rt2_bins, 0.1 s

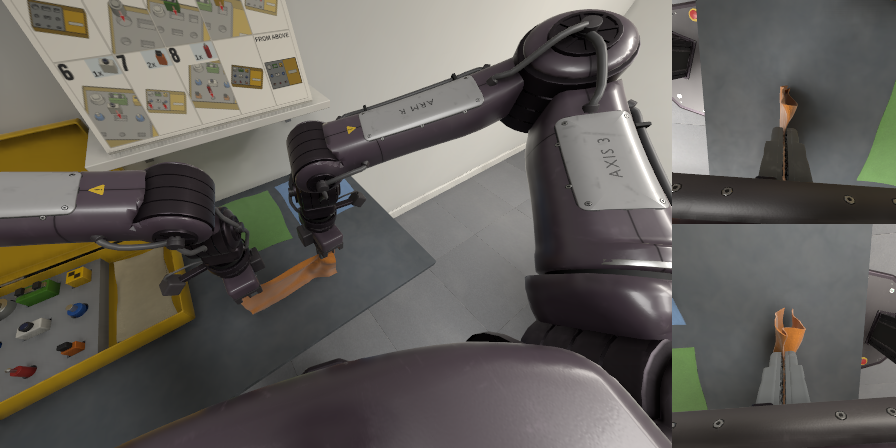R 406 -60 130, 0 0 -100, -96 -28 0, 2. L 356 106 130, 0 0 -100, 96 29 0, 2. Base. Head -15 52. Camera 128 -19 599, 59 -16 -79, -26 -97 0

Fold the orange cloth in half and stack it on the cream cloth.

0 129 128 135 128 128 128 244 128 128 135 128 128 128 243 128 128 128 128 128
